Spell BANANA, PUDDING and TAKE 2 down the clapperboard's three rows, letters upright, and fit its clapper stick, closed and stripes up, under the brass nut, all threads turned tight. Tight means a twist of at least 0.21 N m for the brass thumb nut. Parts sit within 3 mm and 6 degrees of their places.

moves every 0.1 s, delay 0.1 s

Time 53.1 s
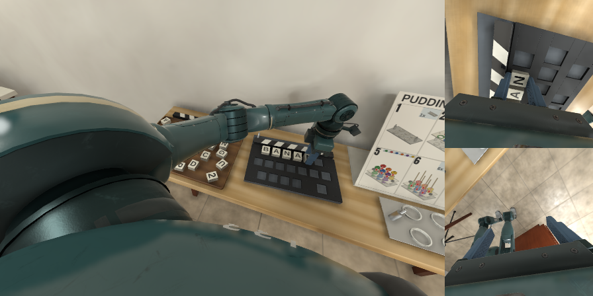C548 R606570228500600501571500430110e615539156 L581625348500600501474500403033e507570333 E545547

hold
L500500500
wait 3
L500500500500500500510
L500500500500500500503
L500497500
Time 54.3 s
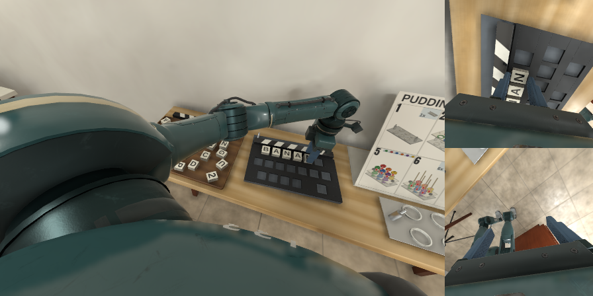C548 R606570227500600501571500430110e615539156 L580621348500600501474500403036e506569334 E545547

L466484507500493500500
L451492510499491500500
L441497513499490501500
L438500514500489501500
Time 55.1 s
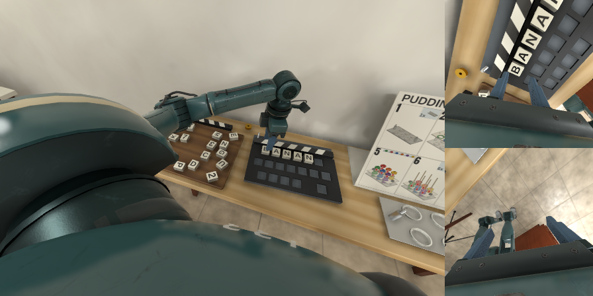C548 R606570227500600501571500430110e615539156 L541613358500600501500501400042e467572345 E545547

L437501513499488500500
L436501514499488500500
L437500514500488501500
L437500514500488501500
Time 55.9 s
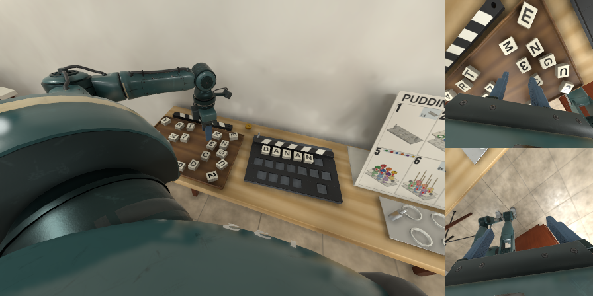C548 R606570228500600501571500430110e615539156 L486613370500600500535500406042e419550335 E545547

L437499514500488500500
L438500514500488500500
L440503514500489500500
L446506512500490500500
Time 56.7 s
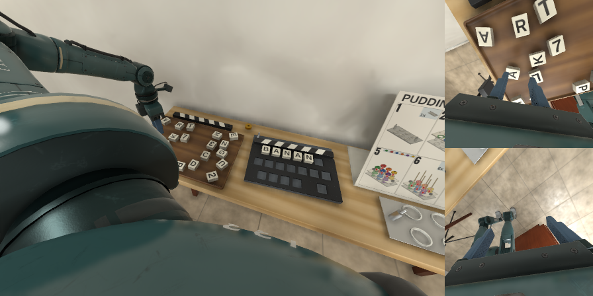C548 R606570228500600501571500430110e615539156 L439617381500600500561500421042e408523323 E545547

L498506500
L500502500500500500500
hold
L500500500
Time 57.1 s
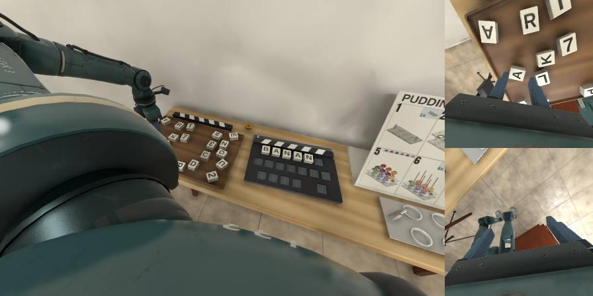C548 R606570227500600501571500430110e615539156 L437620381500600500563500422042e408525324 E545547

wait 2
L499504502
L498508503500501500500
L498512502
L499514501
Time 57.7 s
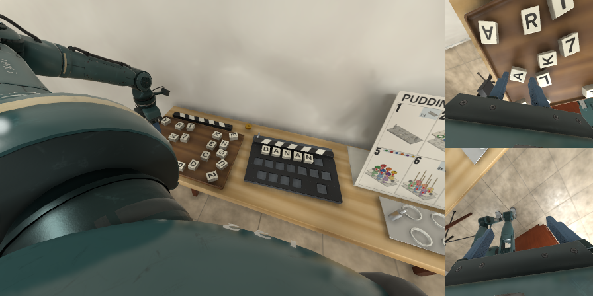C548 R606570228500600501571500430110e615539156 L437621382500600500562500422042e409526324 E545547

L500511500
L500505500
L500502500
hold
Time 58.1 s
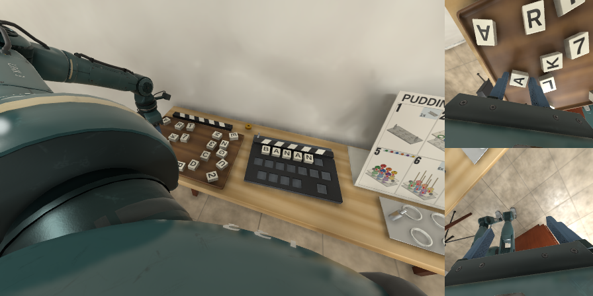C548 R606570227500600501571500430110e615539156 L437626382500600500562500421042e409528325 E545547

hold
L500500500500500500486
hold
hold
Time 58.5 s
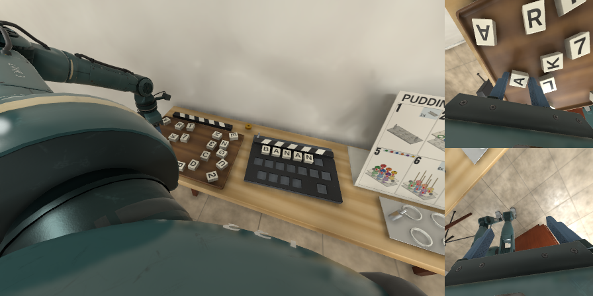C548 R606570227500600501571500430110e615539156 L437626382500600500562500421038e409528326 E545547

hold
hold
hold
L500490500
L501480500
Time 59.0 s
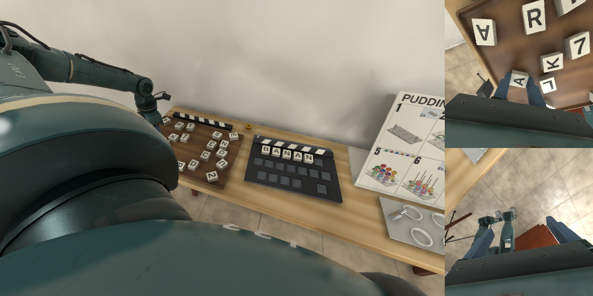C548 R606570227500600501571500430110e615539156 L437626382500600500562500421033e409528326 E545547

L505473499500501500500
L512473497500502500500
L527480494500505500500
L543488490500508500500
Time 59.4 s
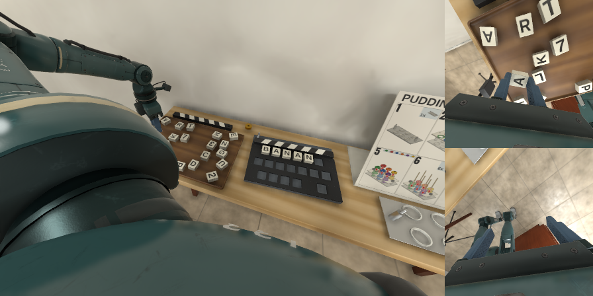C548 R606570228500600501571500430110e615539156 L440615381500600501560501420033e408523323 E545547

L555496488499510500500
L560499486500511500500
L561501486500511500500
L562500486500511500500
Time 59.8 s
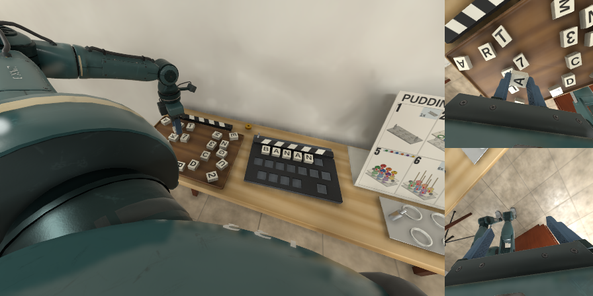C548 R606570227500600501571500430110e615539156 L464613375499600500547500412033e410530327 E545547

L562500487500511500500
L563500486500511500500e533550521
L561500486501510500500e541543520
L562500486501511500500
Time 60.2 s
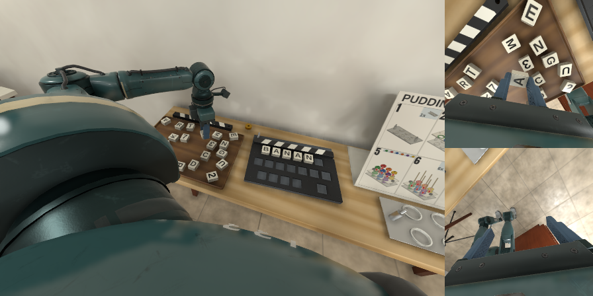C548 R606570228500600501571500430110e615539156 L491613369499600500533500406033e421552336 E545547

L562501486500511499500
L562500486500511499500
L562500486500511500500
L562500486500511500500
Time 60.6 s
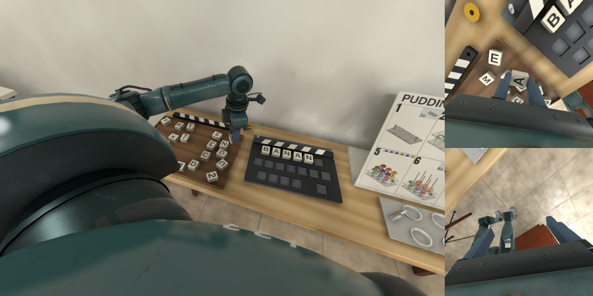C548 R606570227500600501571500430110e615539156 L517613363500600500517500402033e442568343 E545547

L562500486500510500500
L562500486501510499500
L562500485501511499500
L562500486500511499500
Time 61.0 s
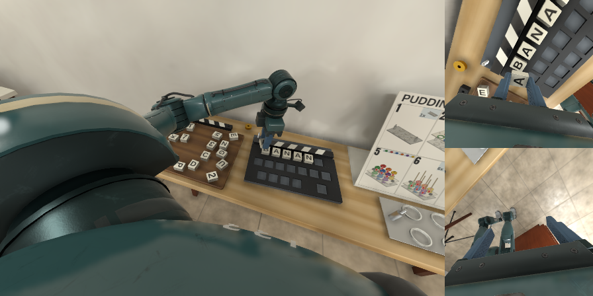C548 R606570227500600501571500430110e615539156 L544613357499600500502500400033e468573344 E545547

L562500486500511499500
L562500486500511499500
L560502487501510499500
L557504488501509499500
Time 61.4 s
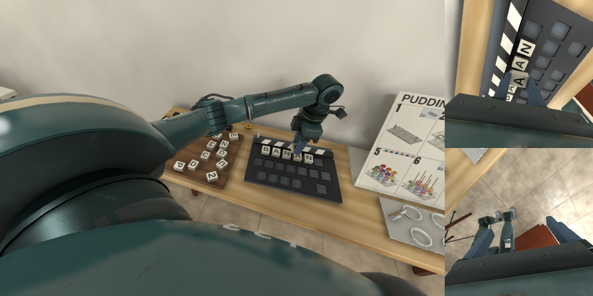C548 R606570227500600501571500430110e615539156 L570613350499600500485499401033e494571340 E545547

L546509490500508500500
L535512493500506499500
L521512497500504499500
L510510499
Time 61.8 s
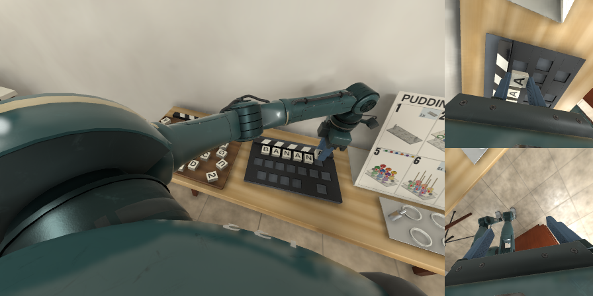C548 R606571228500600501571500430110e615539156 L588617346499600500475500403033e514565329 E545547

L503507500
L501504500
hold
hold
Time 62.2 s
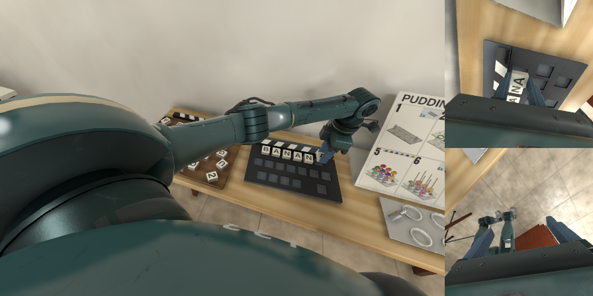C548 R606570228500600501571500430110e615539156 L590620346500600500474500403033e517565327 E545547

hold
L500503500
L500506500
L500509499
L500511500
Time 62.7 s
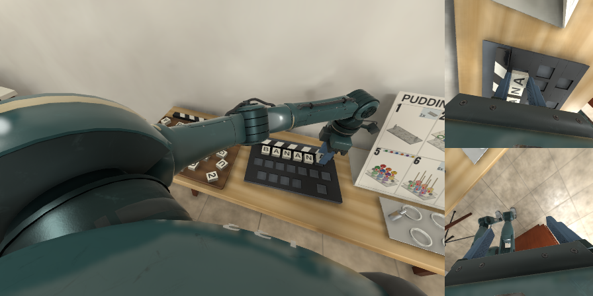C548 R606570227500600501571500430110e615539156 L590621346500600500474500403033e517565326 E545547

L500510500
L500507500
L500504500
L500502500
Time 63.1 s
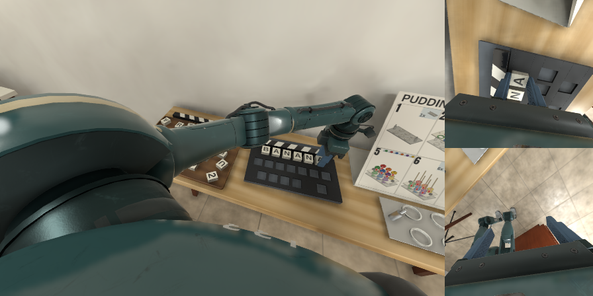C548 R606570227500600501571500430110e615539156 L590625346500600500474500403033e518567325 E545547

hold
hold
L500502500500500500510
L500502500500500500503
L500497500
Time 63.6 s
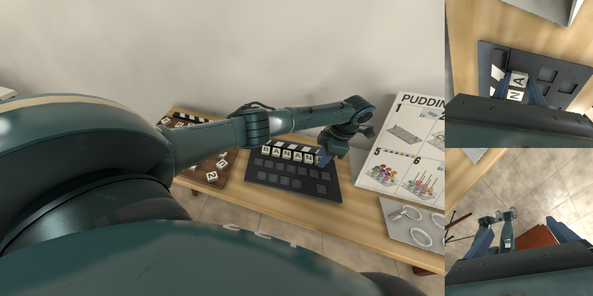C548 R606570228500600501571500430110e615539156 L590625345499600500474499403039e518567325 E545547

L500488501
L498479500e494492509
L493475500501502500500
L481478499500507500504
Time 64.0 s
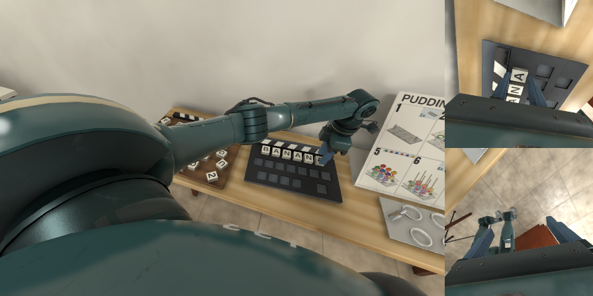C548 R606570228500600501571500430110e615539156 L589619346500600500474500403036e517565327 E545547

L465486499499513500500
L450494499499518501500
L441498498499522501500
L438500497499523501500
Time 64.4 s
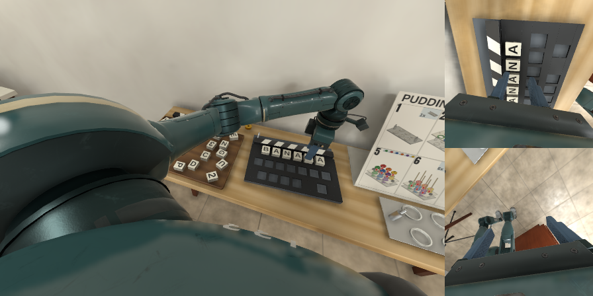C548 R606570227500600501571500430110e615539156 L574613345500600501454501411040e502568337 E545547

L438501498499523501500
L438502498499523501500
L439501498499523501500
L439501498498523501500
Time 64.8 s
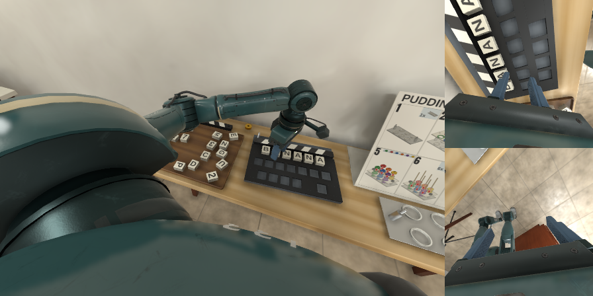C548 R606570227500600501571500430110e615539156 L547613345501600501427501431040e476572344 E545547

L438501498498523501500
L438501498499523501500
L439500498499523501500
L439500498499523501500
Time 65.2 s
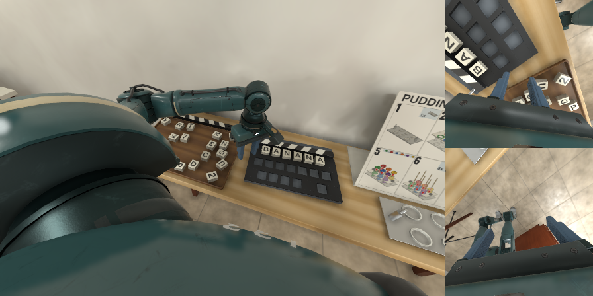C548 R606570227500600501571500430110e615539156 L521613344500600501409501460040e449567345 E545547

L439500499498522500500
L440500498498522500500
L440500498499522500500
L441501498499522500500
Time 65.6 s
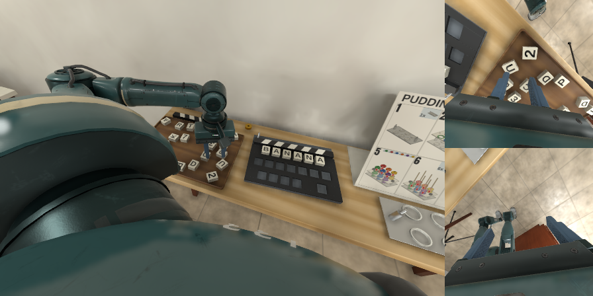C548 R606570227500600501571500430110e615539156 L495613344501600500400501492040e423552337 E545547

L443503499499521500500
L449507499499519500500
L460511499500515500500e486470477
L473512500500510501500
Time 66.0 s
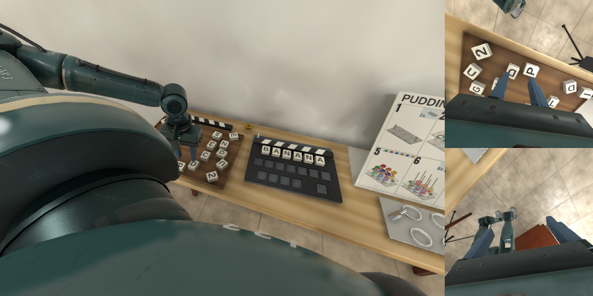C548 R606570228500600501571500430110e615539156 L472615343501600500402501522040e407529324 E545547

L485511500500505501500
L494508500500502500500
L498504500
L500501501
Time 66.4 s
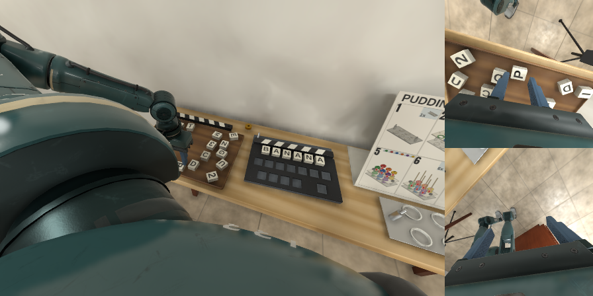C548 R606570227500600501571500430110e615539156 L466620343501600500404500529040e406525320 E545547

hold
hold
hold
L500503500
L500505500500501500500
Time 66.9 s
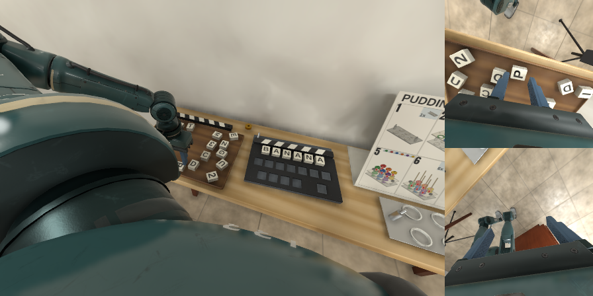C548 R606570228500600501571500430110e615539156 L466620344500600500404500529040e406525320 E545547

L499508500
L499510499
L500510499
L500509500
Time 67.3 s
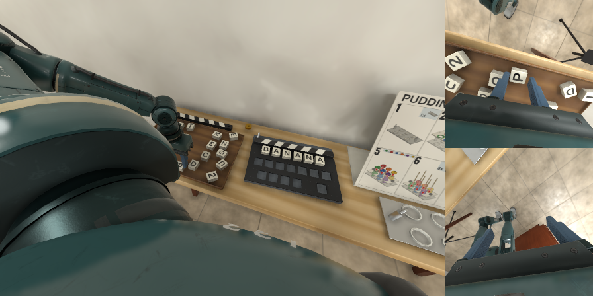C548 R606570228500600501571500430110e615539156 L466623343500600500405500530040e406526322 E545547

L500506501
L500507501500500501489
hold
hold
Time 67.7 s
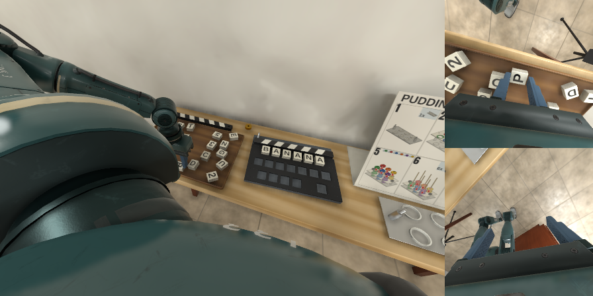C548 R606571228500600501571500430110e615539156 L466624344501600501405501530034e406527322 E545547

L500506498499500501500
L500506498
L500506498499500501495
hold
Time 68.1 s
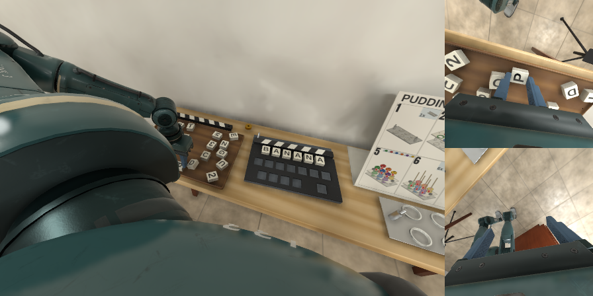C548 R606570228500600501571500430110e615539156 L466624344501600501405501530033e406527322 E545547

hold
L500500501500500500500
hold
hold
hold
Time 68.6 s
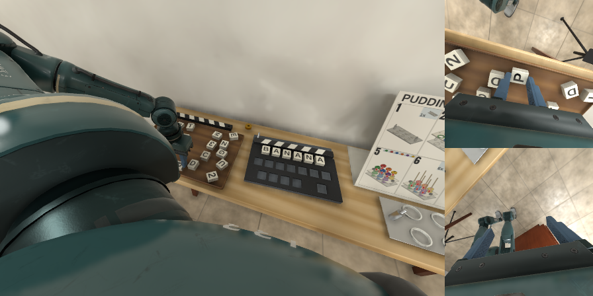C548 R606570227500600501571500430110e615539156 L466624344501600501405501530033e406527322 E545547

hold
L500500500500500500510
L500500500500500500506
hold
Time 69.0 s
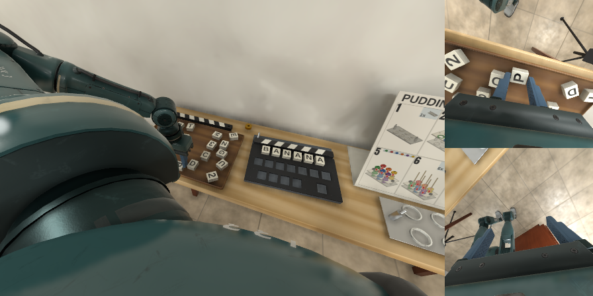C548 R606570228500600501571500430110e615539156 L466624344501600501405501530040e406527322 E545547

hold
L500500499
L500498498
L500495498499500501500
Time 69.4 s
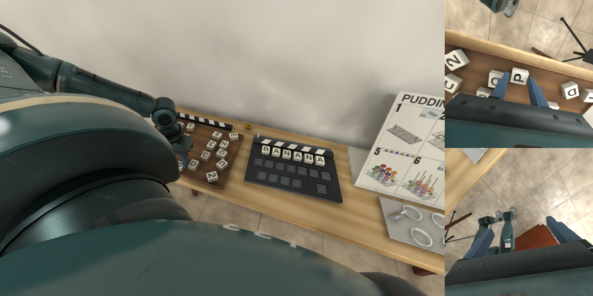C548 R606570228500600501571500430110e615539156 L466624344501600501405501530039e406527322 E545547

L501489499
L501485500
L500488500
L500494500
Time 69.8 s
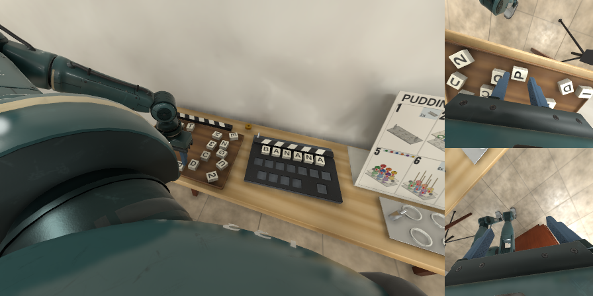C548 R606570227500600501571500430110e615539156 L466619344500600500405500530039e406525321 E545547

L500498500
hold
hold
L499505500
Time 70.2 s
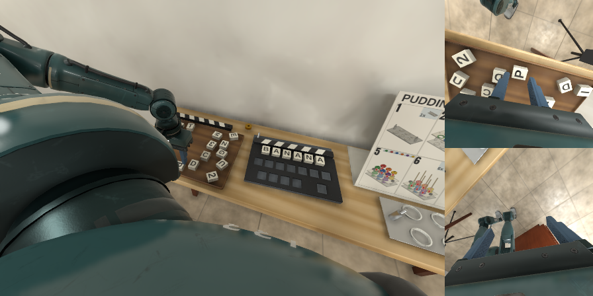C548 R606570227500600501571500430110e615539156 L466618343500600500405500530039e405524320 E545547

L498510501500501500500
L498514501
L499515501
L500512500
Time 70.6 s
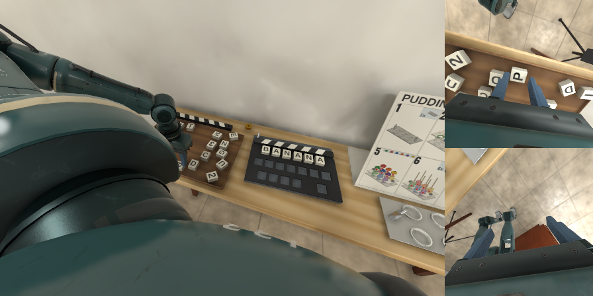C548 R606570227500600501571500430110e615539156 L466623344500600500405500531039e406526321 E545547

L500507500
hold
hold
L500500500500500500489
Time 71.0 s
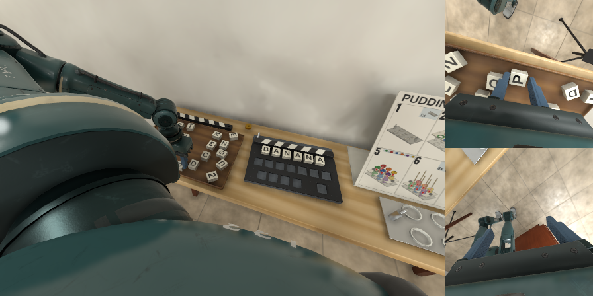C548 R606570227500600501571500430110e615539156 L466625344500600500405500531039e407527323 E545547

hold
hold
hold
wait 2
L500490500
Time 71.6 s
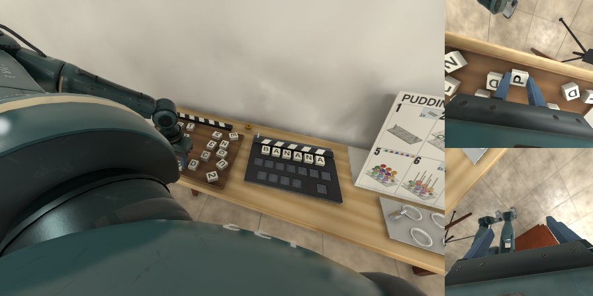C548 R606570227500600501571500430110e615539156 L466625344500600500405500531033e407527323 E545547

L501480500
L505473500500497500500
L511473500500492500500
L526479501500483500500
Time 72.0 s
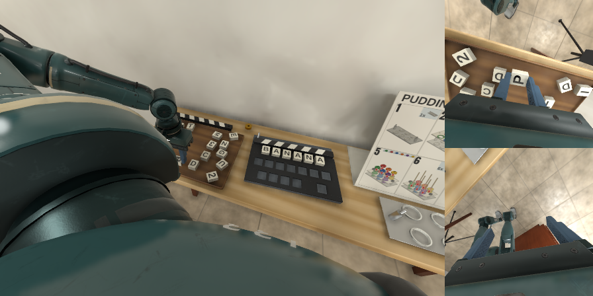C548 R606570228500600501571500430110e615539156 L467616344500600500404500528033e406524320 E545547

L542488503501473501500
L553495504501466501500
L558499504501462500500
L560500503501460500500
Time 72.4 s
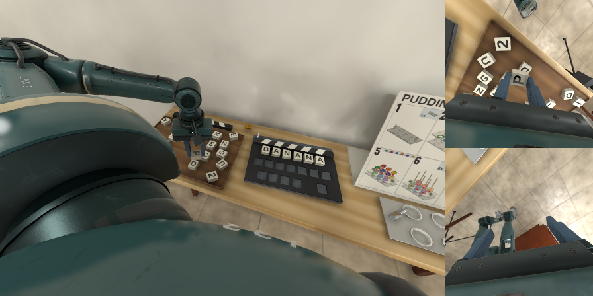C548 R606570227500600501571500430110e615539156 L485611345500600500401500486033e411537329 E545547

L560500503502460500500e553552529
L561501503502460500500
L560501503502461500500
L559503502501461500500
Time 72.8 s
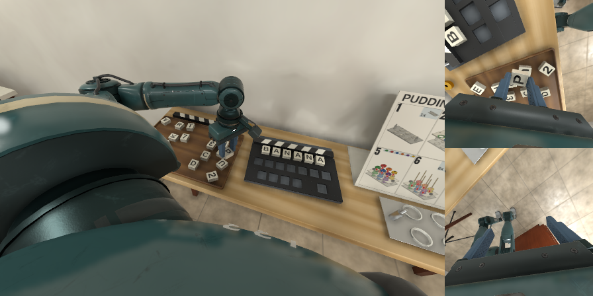C548 R606570227500600501571500430110e615539156 L511611346500600500426500433033e433559342 E545547

L554506502501464499500
L545510501501470499500
L533514501501478499500
L520514501501487499500
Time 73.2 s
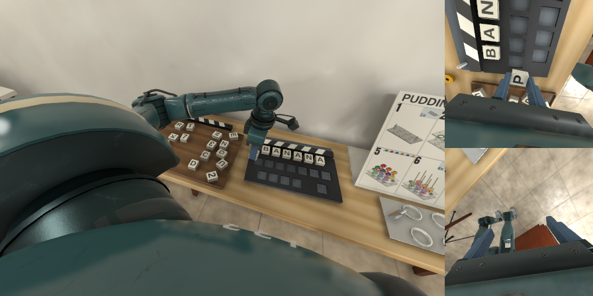C548 R606570227500600501571500430110e615539156 L532615346499600500466500406033e456571345 E545547

L509512500500494500500
L503507500500497500500
L501503500
L500501500
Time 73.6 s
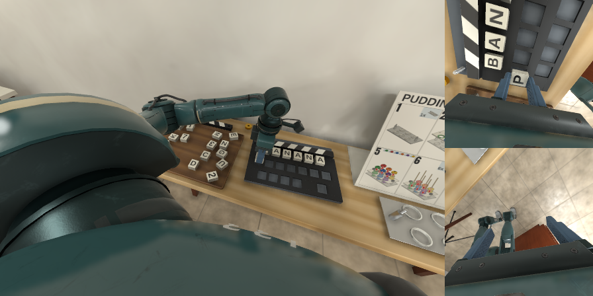C548 R606570228500600501571500430110e615539156 L536619347499600500475500403033e462574344 E545547

hold
hold
L500501500500501499500
L499502501499501498500
L499504501499500497500
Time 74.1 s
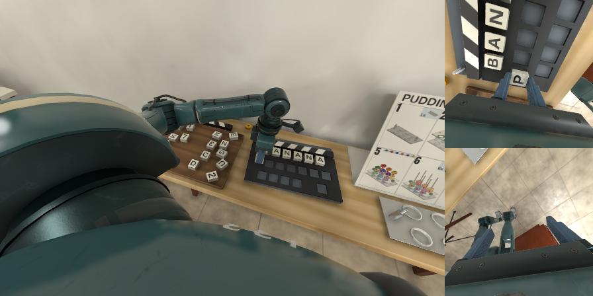C548 R606570227500600501571500430110e615539156 L536619347500600500474500403033e461574344 E545547

L499505501
L499505500499500498500
L500505500
L500505500
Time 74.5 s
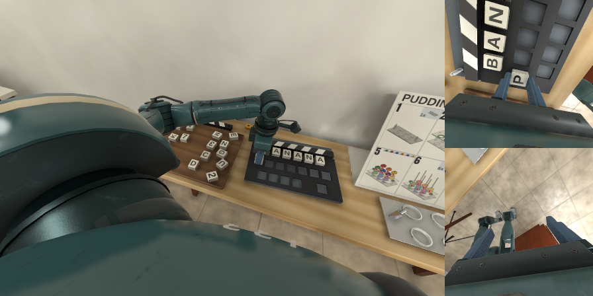C548 R606570227500600501571500430110e615539156 L536621347503600499474500403033e459575343 E545547

L500505500
L500504500
L500504500
hold
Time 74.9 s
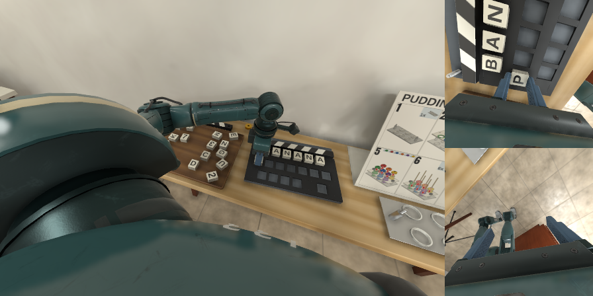C548 R606570227500600501571500430110e615539156 L536623347504600499474500403033e459575343 E545547

hold
hold
L500502500500500500510
L500502500500500500509
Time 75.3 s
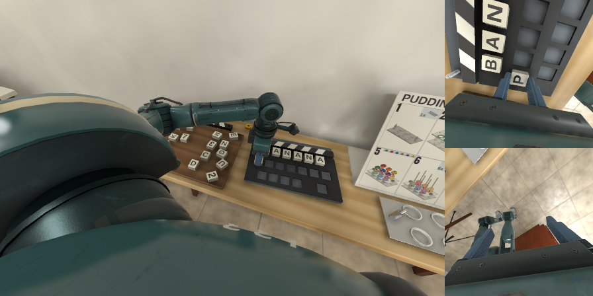C548 R606570228500600501571500430110e615539156 L536623347504600499474500403034e459575343 E545547

hold
hold
L500495500
L500486500
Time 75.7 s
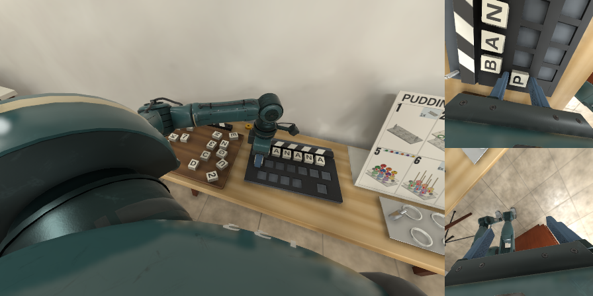C548 R606570227500600501571500430110e615539156 L536624347504600498474500403042e459575343 E545547

L499478500500498500500
L497475500500494500500
L493478500500483500500
L487485499499469501500
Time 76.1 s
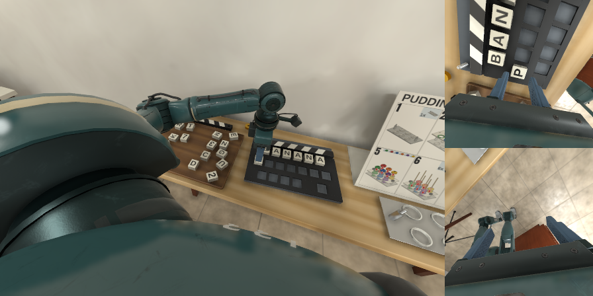C548 R606570228500600501571500430110e615539156 L535615347504600499481500402042e459573344 E545547

L482492498499457501500
L479497498499450502500
L478499499499448502500
L478500498500447501500e479498496
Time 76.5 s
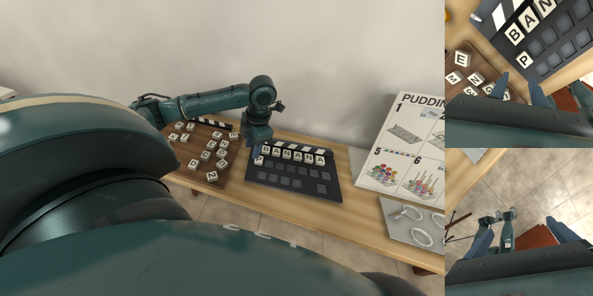C548 R606570228500600501571500430110e615539156 L527611347503600499544498410042e453573343 E545547

L477500498500446501500
L477500498500445501500
L478501498500446501500
L478500498500447501500
